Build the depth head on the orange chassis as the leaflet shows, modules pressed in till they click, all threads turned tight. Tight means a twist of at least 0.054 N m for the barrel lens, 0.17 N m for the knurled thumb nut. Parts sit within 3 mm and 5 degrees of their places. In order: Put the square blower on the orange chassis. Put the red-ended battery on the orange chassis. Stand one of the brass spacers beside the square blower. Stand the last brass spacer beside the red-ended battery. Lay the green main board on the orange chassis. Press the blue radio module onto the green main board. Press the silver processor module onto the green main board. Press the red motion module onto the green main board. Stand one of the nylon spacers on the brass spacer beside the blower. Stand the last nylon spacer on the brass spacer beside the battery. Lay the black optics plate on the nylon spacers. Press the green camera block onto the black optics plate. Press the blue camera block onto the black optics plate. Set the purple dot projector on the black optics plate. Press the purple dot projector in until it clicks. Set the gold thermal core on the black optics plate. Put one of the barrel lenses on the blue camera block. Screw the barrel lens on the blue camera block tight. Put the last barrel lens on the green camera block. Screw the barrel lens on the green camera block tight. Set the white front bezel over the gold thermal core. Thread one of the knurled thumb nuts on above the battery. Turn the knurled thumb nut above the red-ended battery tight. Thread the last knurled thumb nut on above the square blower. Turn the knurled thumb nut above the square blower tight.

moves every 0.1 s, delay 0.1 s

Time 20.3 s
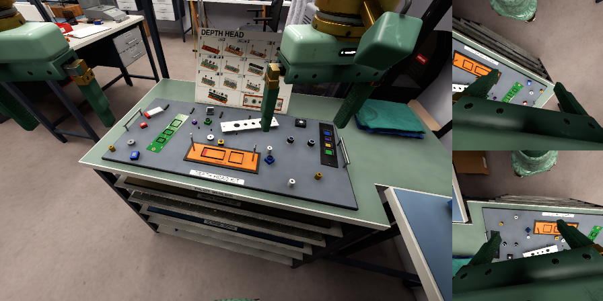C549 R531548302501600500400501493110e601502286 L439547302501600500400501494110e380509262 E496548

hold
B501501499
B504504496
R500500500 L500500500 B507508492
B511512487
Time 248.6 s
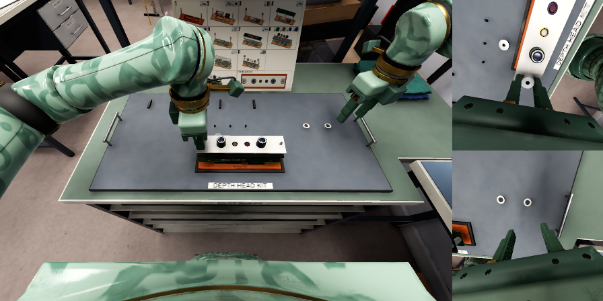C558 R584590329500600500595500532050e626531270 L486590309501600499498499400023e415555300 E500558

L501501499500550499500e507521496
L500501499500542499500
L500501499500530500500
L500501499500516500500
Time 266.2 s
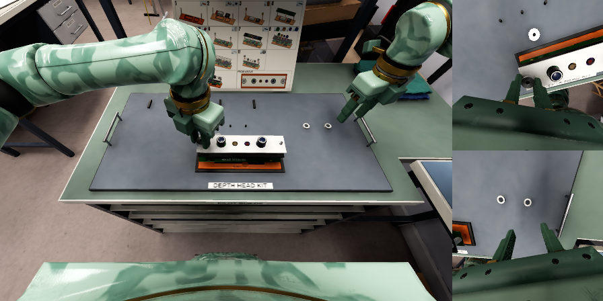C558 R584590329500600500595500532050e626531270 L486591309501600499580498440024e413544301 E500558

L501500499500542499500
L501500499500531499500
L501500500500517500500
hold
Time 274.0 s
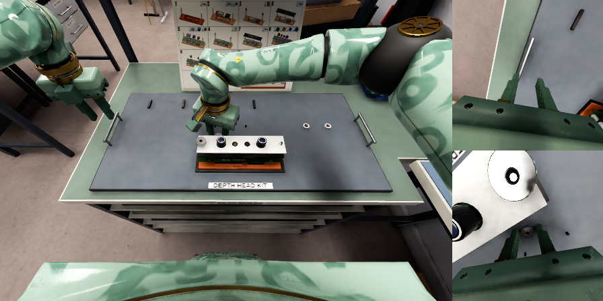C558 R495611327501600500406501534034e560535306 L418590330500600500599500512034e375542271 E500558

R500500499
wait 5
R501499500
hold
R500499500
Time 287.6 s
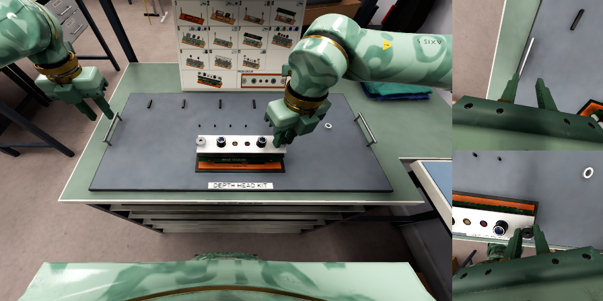C558 R535591309501600499594499535023e605534292 L418589330500600500599500512034e375542271 E500558

R500500501500553500500
R500500500500552500500
R500500500501552500500
R500500501501552500500
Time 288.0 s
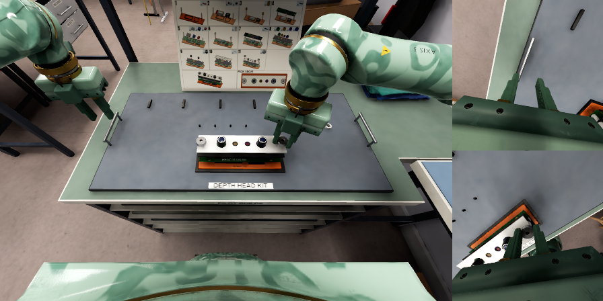C558 R535591309500600500587499450023e605540292 L418589330500600500599500512034e375542271 E500558

R500500500500552500500
R500500500500552500500
R500500500500553500500
R501500500500552500500
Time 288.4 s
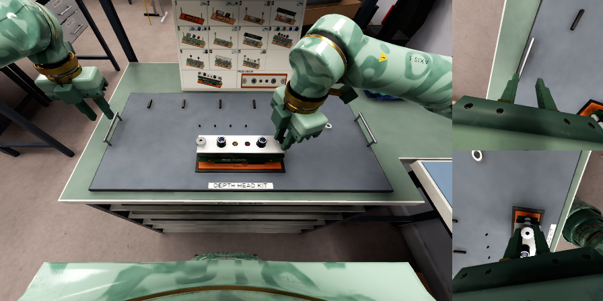C558 R535591309500600500535500406023e604545292 L418589330500600500599500512034e375542271 E500558

R501500500500552500500
R500500500500550500500
R500500499500542500500
R500500499500529500500
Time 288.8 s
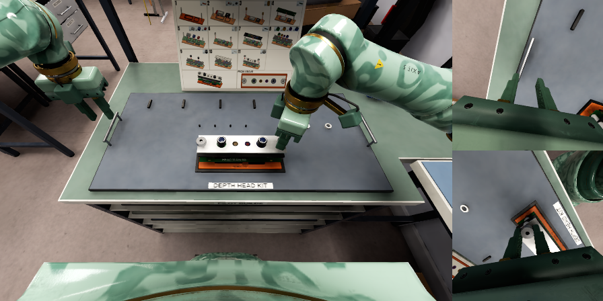C558 R535591309500600501453501412023e603551292 L418589330500600500599500512034e375542271 E500558

R500500499499516500500
hold
hold
R500500499500489500509
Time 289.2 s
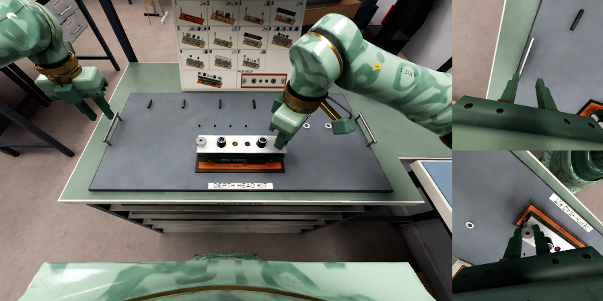C558 R535591309501600500436500423023e602553292 L418589330500600500599500512034e375542271 E500558

R500500499500476500500
R500500499500463500500
R500500500500453500500
R500499500500449501500
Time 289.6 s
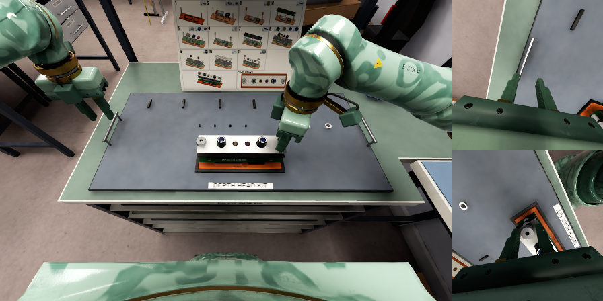C558 R535591309501600500473500404032e603551292 L418589330500600500599500512034e375542271 E500558

R500499500500448501500
R501499499500449500500
R500499499500448500500
R500499500500448500500
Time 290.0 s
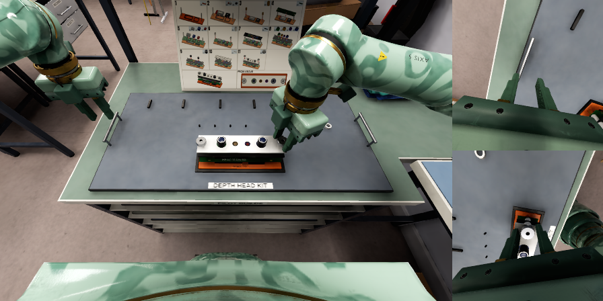C558 R535591309501600500548499412032e604544292 L418589330500600500599500512034e375542271 E500558

R500499500500448501500
R500499499500448501500
R500499499500448500500
R500499500500448500500
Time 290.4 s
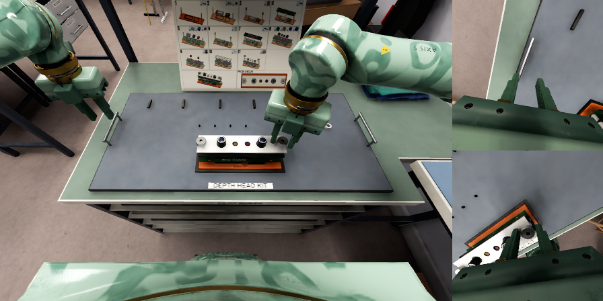C558 R535591309500600500593499464032e605538292 L418589330500600500599500512034e375542271 E500558

R500499500500448501500
R500499500500449501500
R500499499500448500500
R500499499501448500500
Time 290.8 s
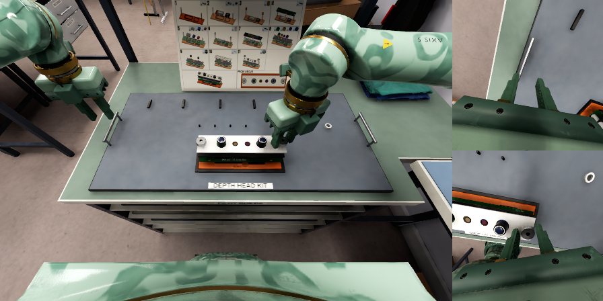C558 R535591309501600500588500548032e605533292 L418589330500600500599500512034e375542271 E500558

R500499500500447501500
R501499500500448500500
R500500500500449500500
R500500499500449500500
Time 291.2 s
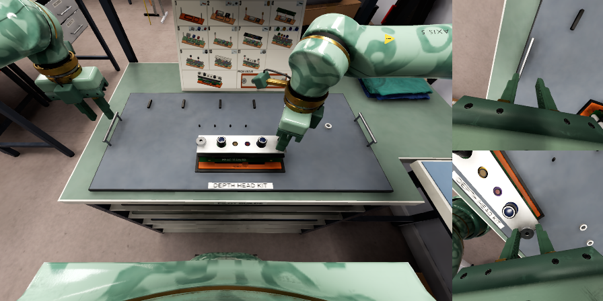C558 R535591309501600500528500596032e605528292 L418589330500600500599500512034e375542271 E500558

R500499499500448500500
R500499499500448500500
R500499499500447500500
R500499500500448501500
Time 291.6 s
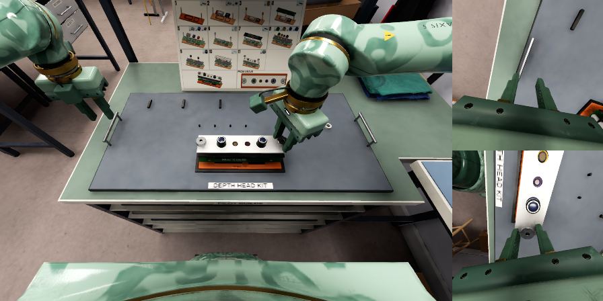C558 R535591309501600500451500587032e604524292 L418589330500600500599500512034e375542271 E500558

R500499500500448500500
R501499500500449500500
R500499500500450500500
R500500499500458500500
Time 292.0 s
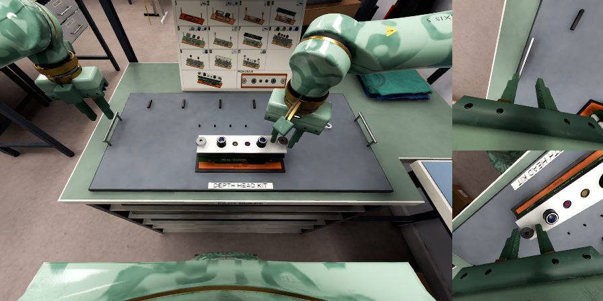C558 R535591309500600500407500537032e604520292 L418589330500600500599500512034e375542271 E500558

R500500499500473500489
R500499499500495500500
R500499500500517500500
R500499500500536500500
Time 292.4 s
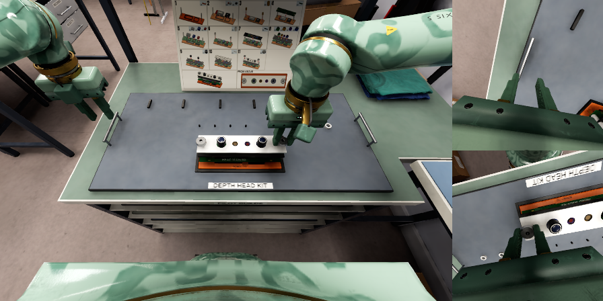C558 R535591309500600500400500502024e603519291 L418589330500600500599500512034e375542271 E500558

R500499500500547500496
R500499500500551500500
R500499500500552500500
R500499500500552500500
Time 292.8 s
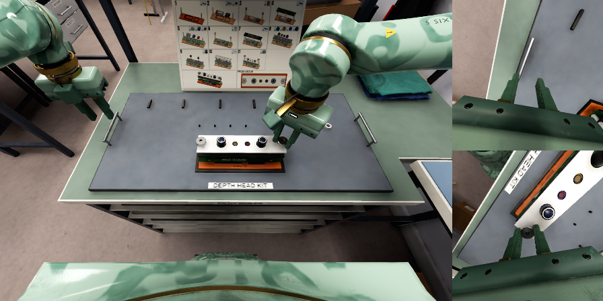C558 R535591309501600500424500565023e604521292 L418589330500600500599500512034e375542271 E500558

R500500500500553500500
R499500500500552500500
R499500500500552500500
R500500500500552500500
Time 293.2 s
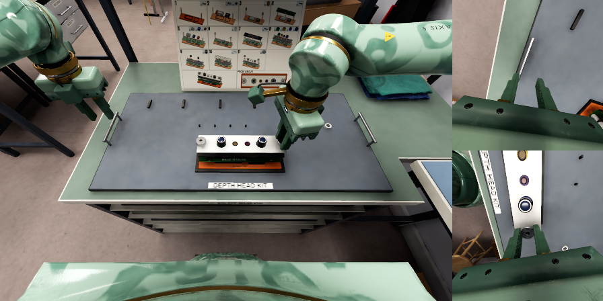C558 R535591309501600500483500599023e604526292 L418589330500600500599500512034e375542271 E500558

R500500500501552500500
R500500500501553500500
R500500500500552500500
R500500500500551500500
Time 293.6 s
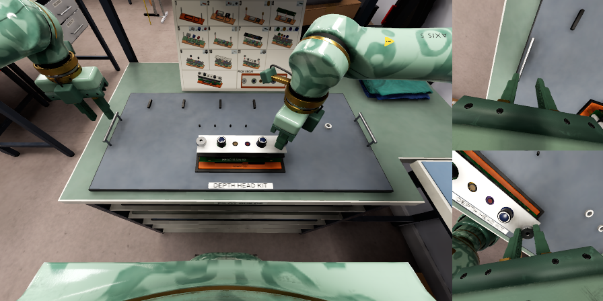C558 R535591309500600500558499581023e605530292 L418589330500600500599500512034e375542271 E500558

R500500500500552500500
R500500499500552500500
R500500499500552500500
R500500499500552500500
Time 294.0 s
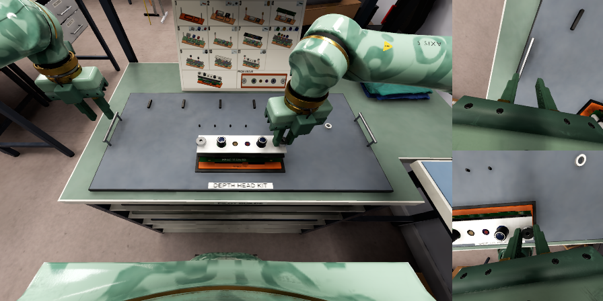C558 R535591309500600500600500506023e605535292 L418589330500600500599500512034e375542271 E500558

R500500499500551500500
R499500499500552500500
R499500499500552500500
R499500499500552500500
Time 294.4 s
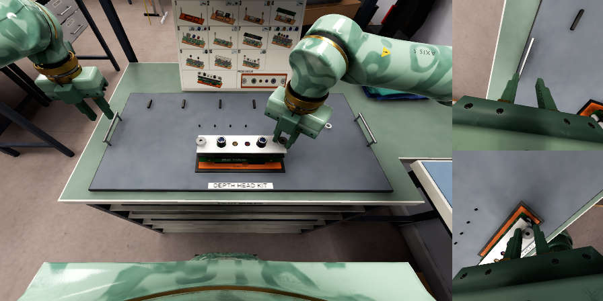C558 R535591309501600500575500434023e605540292 L418589330500600500599500512034e375542271 E500558

R499500500500552500500
R499500500500552500500
R499500500500551501500
R499500500500551501500
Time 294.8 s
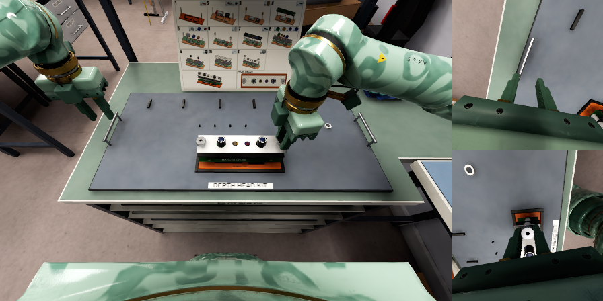C558 R535591309501600500506500400023e604546292 L418589330500600500599500512034e375542271 E500558

R499500500500550500500
R499500500500542500500
R499500500500530500500e497513499
R499500500500516501500
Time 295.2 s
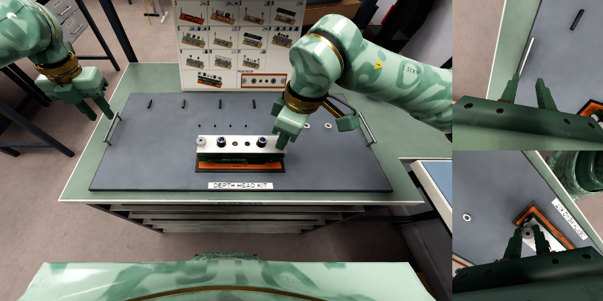C558 R535591309501600500443501418023e603551292 L418589330500600500599500512034e375542271 E500558

hold
hold
R499500500500488500510
R499500500500476500509
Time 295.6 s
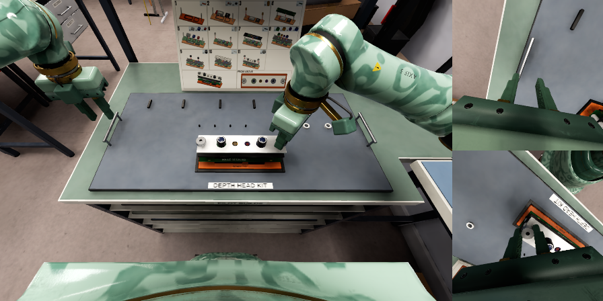C558 R535591309500600500435500424023e602554292 L418589330500600500599500512034e375542271 E500558

R499500500500463500500
R500500500500453500500
R501499499500449501500
R500499499500447501500
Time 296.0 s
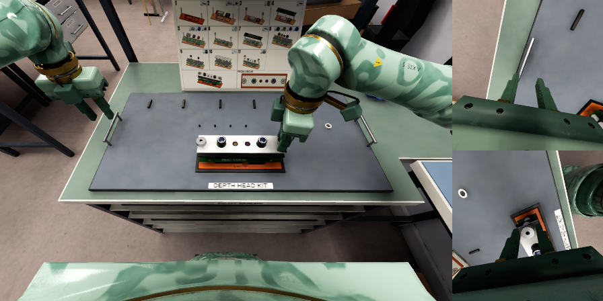C558 R535591309501600500492500400032e603550292 L418589330500600500599500512034e375542271 E500558

R500499500500448500500
R500499500500449500500
R500499499500449501500
R501499499500448501500
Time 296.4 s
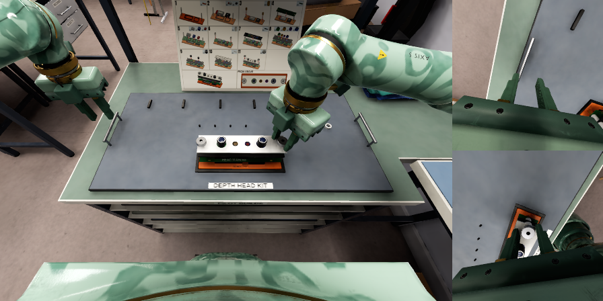C558 R535591309501600500565499424032e604543292 L418589330500600500599500512034e375542271 E500558

R501499500500448500500
R500499500501448500500
R499500499500448500500
R500500499500448500500
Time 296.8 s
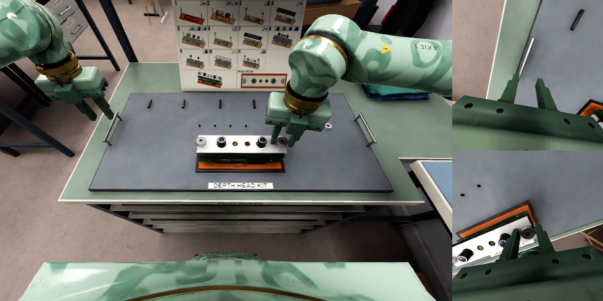C558 R535591309501600500598499482032e605537292 L418589330500600500599500512034e375542271 E500558

R500499500500448501500
R501499500500448501500
R501499499500449500500
R500499499500448500500
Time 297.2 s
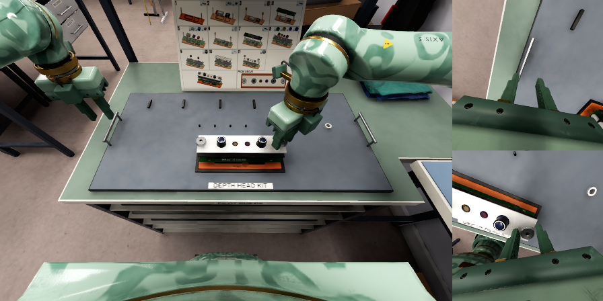C558 R535591309500600500576500565032e605532292 L418589330500600500599500512034e375542271 E500558

R499499499500448500500
R500500500500448500500
R500500499500448500500
R500499500500448501500
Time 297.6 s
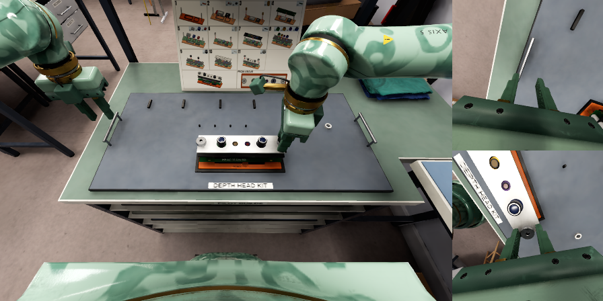C558 R535591309501600500518500598032e604528292 L418589330500600500599500512034e375542271 E500558

R500499499500448500500
R501499500500448500500
R500499500500448500500
R500500499500448500500
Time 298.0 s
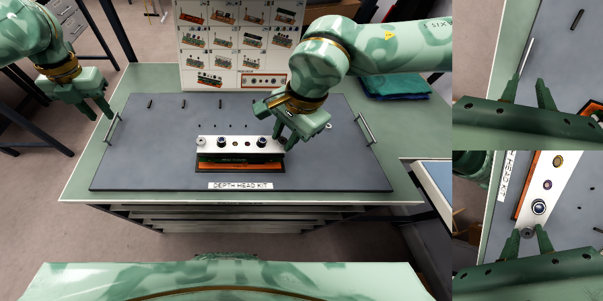C558 R535591309501600500435500576032e604523292 L418589330500600500599500512034e375542271 E500558

R500499499500449500500
R500499500500450500500
R501499500500458500500
R500500499500472500489
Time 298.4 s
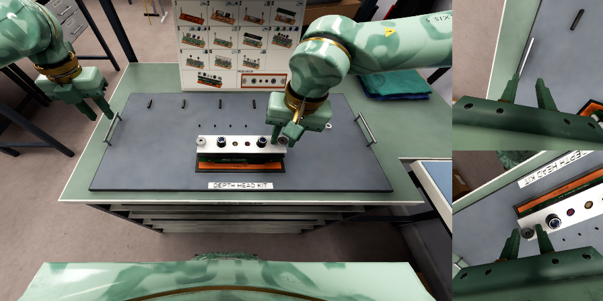C558 R535591309500600500401500511032e603520292 L418589330500600500599500512034e375542271 E500558

R500500499500495500500
R500499499500517500500
R500499500500536500500
R500499500500547500500
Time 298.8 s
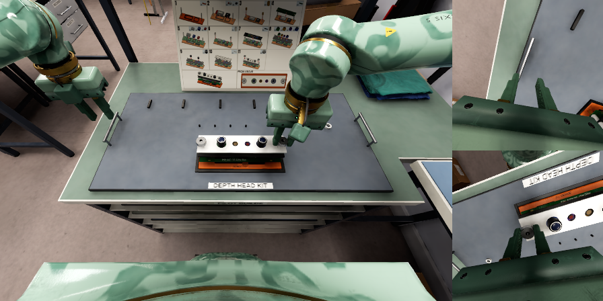C558 R535591309500600500401500514024e603519291 L418589330500600500599500512034e375542271 E500558

R500500500500551500497
R500500499500552500500
R500500499500552500500
R500500499500552500500
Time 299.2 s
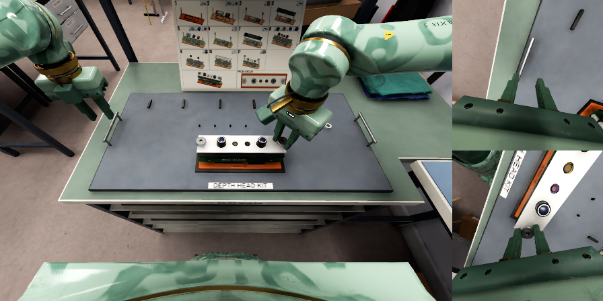C558 R535591309501600500439500579023e604523292 L418589330500600500599500512034e375542271 E500558

R500500500500552500500
R500500500500552500500
R500500500500552500500
R500500500500552500500
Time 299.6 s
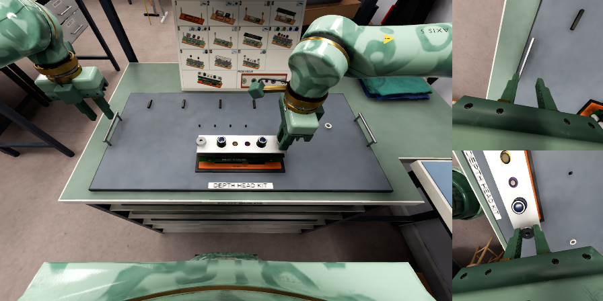C558 R535591309501600500513500599023e604527292 L418589330500600500599500512034e375542271 E500558

R500500500501552500500
R500500500501552500500
R500500500500552500500
R500500500500551500500
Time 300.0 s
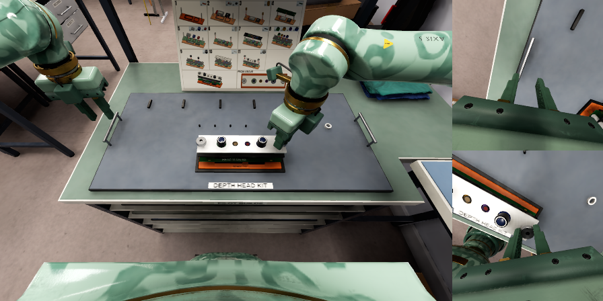C558 R535591309501600500579500561023e605532292 L418589330500600500599500512034e375542271 E500558

R500500500500552500500
R500500500500552500500
R500500499500552500500
R500500499500552500500
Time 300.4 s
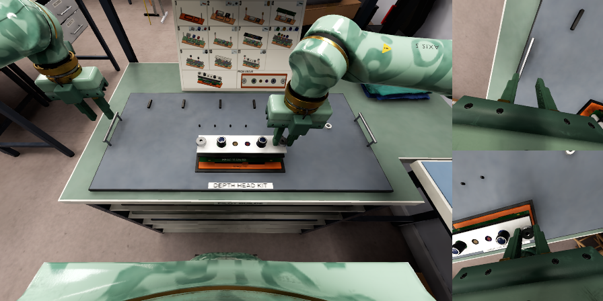C558 R535591309500600500599500488023e605537292 L418589330500600500599500512034e375542271 E500558

R500500499500552500500
R500500499500553499500
R500500499500552499500
R499500499500551500500
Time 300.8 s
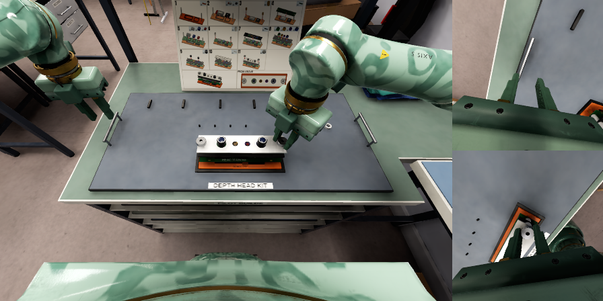C558 R535591309501600500568500427023e605542292 L418589330500600500599500512034e375542271 E500558

R499500499500552500500
R499500499500551500500
R499500499500552500500
R499500500500550500500
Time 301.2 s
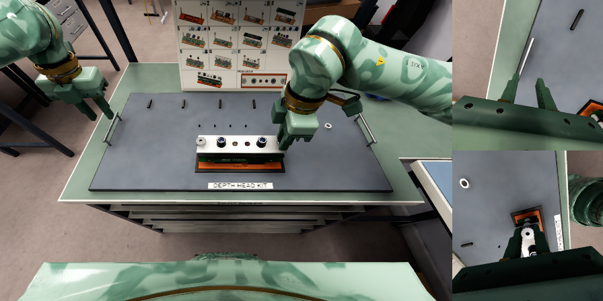C558 R535591309501600500497500400023e604548292 L418589330500600500599500512034e375542271 E500558

R499500500500542501500
R499500500500529501500
R499500500500515500500
R499500500500505500500
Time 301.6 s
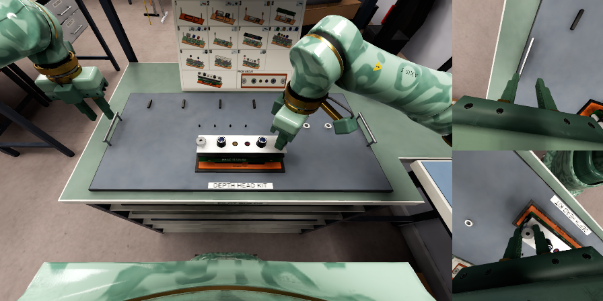C558 R535591309501600500437500422023e603553292 L418589330500600500599500512034e375542271 E500558

hold
hold
R500500500500488500509
R499500500500475500500
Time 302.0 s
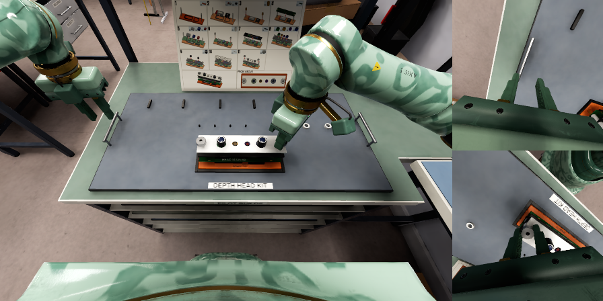C558 R535591309501600500437500422023e602553292 L418589330500600500599500512034e375542271 E500558

R499500500500462501500
R500500499500453501500
R501500499500449500500
R501499499500449500500
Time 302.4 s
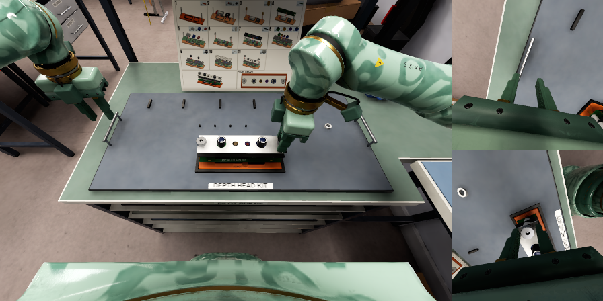C558 R535592309500600500492500400032e604549292 L418589330500600500599500512034e375542271 E500558

R500499500500448500500
R500499500500448501500
R500499499500448501500
R500499499500448500500
